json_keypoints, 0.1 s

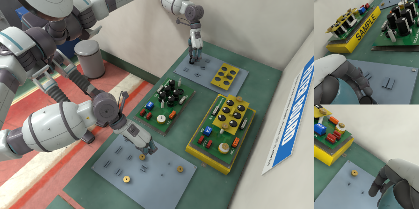R 793 -214 935, 0 0 -100, 100 -1 0, 34, tips 23 21 139, 23 96 140, 9 54 92. L 689 488 862, 0 0 -100, -77 64 0, 39, tips 22 -27 153, 33 -87 154, 9 -87 154. Base. Camera 1031 -477 1721, -31 50 -81, 84 54 2
{"right": {"points": [792.5, -213.3, 1054.9, 765.7, -213.4, 934.8, 819.8, -213.7, 934.9], "thumb": [23.2, 20.7, 139.2], "index": [23.4, 96.0, 140.5], "middle": [8.7, 54.4, 92.5]}, "left": {"points": [689.3, 488.4, 982.0, 666.5, 507.4, 862.0, 711.9, 469.2, 862.0], "thumb": [21.8, -27.5, 152.6], "index": [33.4, -87.3, 154.4], "middle": [9.3, -87.2, 154.1]}, "base": [0.0, 0.0, 0.000]}

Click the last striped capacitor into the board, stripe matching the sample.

{"right": {"points": [792.4, -213.4, 1055.0, 765.5, -213.6, 934.9, 819.7, -213.9, 935.0], "thumb": [23.0, 19.7, 139.0], "index": [23.3, 95.9, 140.5], "middle": [8.7, 54.4, 92.6]}, "left": {"points": [689.2, 487.2, 977.4, 668.8, 504.4, 857.4, 710.0, 469.7, 857.5], "thumb": [21.8, -30.0, 152.6], "index": [33.4, -83.3, 154.4], "middle": [9.3, -83.3, 154.1]}, "base": [0.0, 0.1, 0.000]}
